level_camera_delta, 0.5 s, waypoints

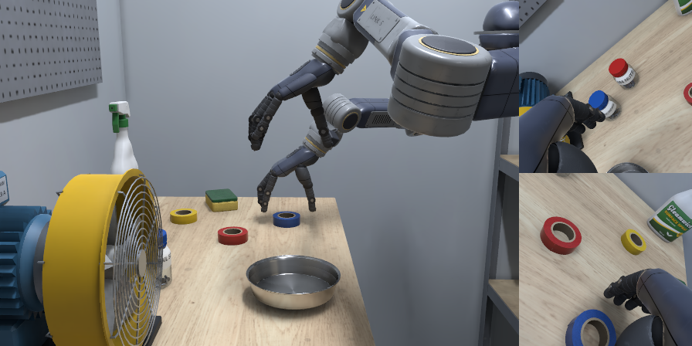R 60 353 1170, 0 100 0, -100 0 6, 92, tips 15 -7 124, 21 100 126, 4 100 125, -13 101 121, -28 100 105. L 53 158 896, 0 100 0, 100 0 -6, 96, tips 15 12 123, 21 -106 124, 4 -106 125, -13 -107 122, -28 -104 102. Camera 396, 0 23 97, 100 1 0

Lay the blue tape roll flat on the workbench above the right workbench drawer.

R499518501501501499475t500514501i500488500m500488500r500487500l500494503 L500500500500500500500
